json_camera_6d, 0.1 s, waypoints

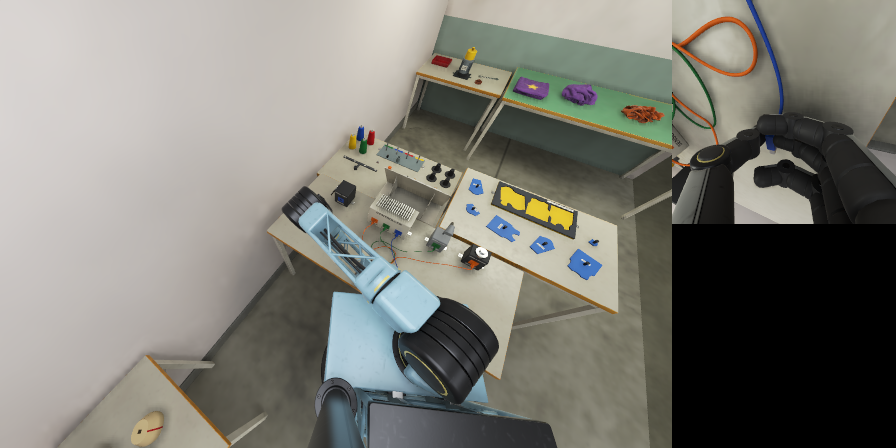R 155 266 1242, -5 11 99, -59 80 -12, 6, tips 0 -34 179, 30 -19 147, 0 -4 167, -30 -22 139. Base. Camera 1212, 0 -53 -85
{"arm": {"position": [0.155, 0.266, 1.242], "rotation": [0.805, 0.592, -0.026, -0.591, 0.798, -0.122], "gripper": 0.006, "thumb": [0.000, -0.034, 0.179], "index": [0.030, -0.019, 0.147], "middle": [0.000, -0.004, 0.167], "ring": [-0.030, -0.022, 0.139]}, "base": [0.000, 0.000, 0.000]}

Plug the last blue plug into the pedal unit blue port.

{"arm": {"position": [0.149, 0.229, 1.202], "rotation": [0.807, 0.590, -0.015, -0.587, 0.800, -0.127], "gripper": 0.000, "thumb": [0.000, -0.025, 0.177], "index": [0.030, -0.019, 0.147], "middle": [0.000, -0.018, 0.158], "ring": [-0.030, -0.022, 0.138]}, "base": [0.000, 0.000, 0.000]}
